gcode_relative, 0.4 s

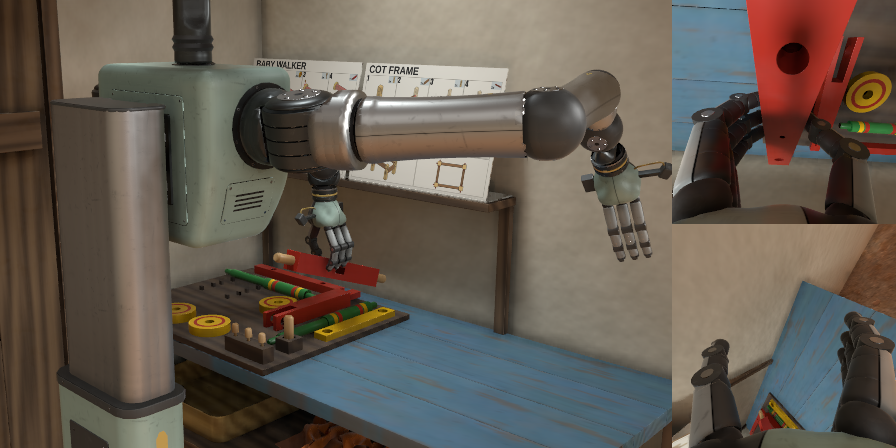R 685 -470 380, 63 -2 -78, -71 -42 -57, 126, tips 0 -75 145, 23 74 147, 0 74 147, -23 74 147. L 587 219 191, 3 -2 -100, 2 100 -2, 39, tips 0 29 145, 23 -28 146, 0 -28 146, -23 -28 147. Base. Camera -786 -1134 731, 70 68 -23, 69 -72 0

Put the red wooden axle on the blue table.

T2 G91 G1 X14.0 Y-62.6 Z-7.6 A-2.5 B-2.4 C-15.8 S24.1
